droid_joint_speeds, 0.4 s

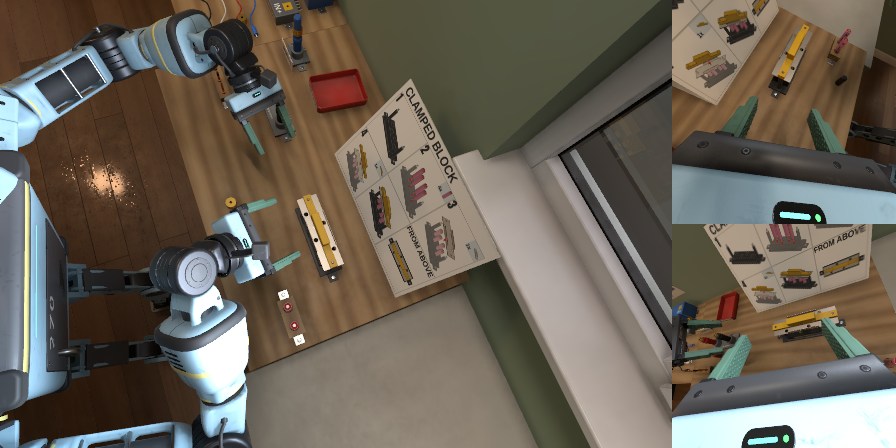R joints 91 14 -59 116 -146 94 71, 523 34 245, 71 34 -62, 25 -94 -24, 99. L joints 71 53 -31 100 -85 78 -34, 546 256 182, 28 -66 -69, -92 -39 1, 70. Torso joints 446. Base. Camera 517 -154 919, 16 26 -95, 97 -21 11

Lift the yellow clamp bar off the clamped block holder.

[0.34, -0.20, -0.82, -0.44, -0.07, -0.05, 0.30, 0.10, 0.01, 0.00, 0.00, 0.00, 0.00, 0.00, 0.00, 0.36, -0.002, 0.000, 0.000, 0.000]
